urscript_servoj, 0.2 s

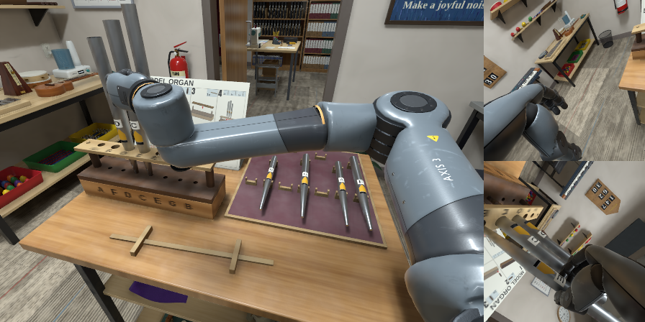R joints 92 61 -82 111 5 -57 10, 695 -69 334, 89 -45 1, 45 89 1, 20, tips 16 29 123, 25 65 125, 6 65 124, -14 43 56. L joints 8 85 34 120 78 -103 42, 458 442 288, 1 0 -100, -95 -31 -1, 68, tips 17 -4 124, 27 -89 125, 6 -89 125, -13 -40 66. Torso joints 499. Base. Head -25 33. Camera 131 -38 475, 76 -36 -54, -43 -90 0
servoj([1.6045, 1.0726, -1.4325, 1.9320, 0.0906, -0.9954, 0.1683]) # right
rq_move(203) # right
set_thumb([0.016, 0.029, 0.123]) # right
set_index([0.025, 0.065, 0.125]) # right
set_middle([0.006, 0.065, 0.124]) # right
set_ring([-0.014, 0.043, 0.056]) # right
servoj([0.1476, 1.4776, 0.5912, 2.0971, 1.3596, -1.7972, 0.7371]) # left
rq_move(74) # left
set_thumb([0.017, -0.004, 0.124]) # left
set_index([0.027, -0.089, 0.125]) # left
set_middle([0.006, -0.089, 0.125]) # left
set_ring([-0.013, -0.040, 0.066]) # left
set_torso([0.499])
set_base([0.000, 0.000, 0.0000])
set_head([-0.4406, 0.5723])

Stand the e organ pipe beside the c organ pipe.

servoj([1.5621, 1.0634, -1.4613, 1.9309, 0.0124, -0.9977, 0.2292]) # right
rq_move(243) # right
set_thumb([0.020, 0.056, 0.113]) # right
set_index([0.024, 0.051, 0.120]) # right
set_middle([0.006, 0.053, 0.119]) # right
set_ring([-0.013, 0.043, 0.056]) # right
servoj([0.1505, 1.4808, 0.5914, 2.0949, 1.3627, -1.7986, 0.7372]) # left
rq_move(75) # left
set_index([0.028, -0.090, 0.125]) # left
set_middle([0.006, -0.090, 0.125]) # left
set_torso([0.498])
set_base([0.000, 0.000, -0.0001])
set_head([-0.4383, 0.5736])
